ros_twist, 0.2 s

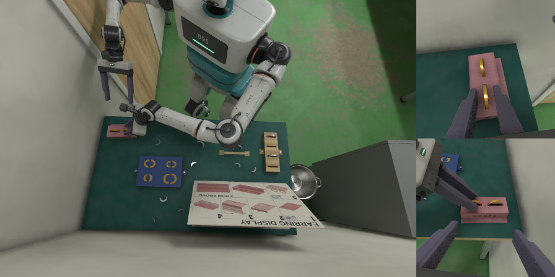R 470 -230 116, 60 34 -72, 50 -87 0, 96. L 549 -135 48, 41 -50 -76, -77 -64 0, 28. Base. Camera 560 337 892, -24 -17 -96, -62 78 2

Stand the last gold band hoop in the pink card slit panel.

right_twist: {linear: {x: 0.000, y: 0.000, z: 0.000}, angular: {x: 0.00, y: 0.00, z: 0.00}}
right_gripper: {position: 0.096}
left_twist: {linear: {x: -0.023, y: 0.034, z: 0.059}, angular: {x: 0.00, y: 0.00, z: 0.00}}
left_gripper: {position: 0.028}
cmd_vel: {linear: {x: 0.000, y: 0.000}, angular: {z: 0.00}}
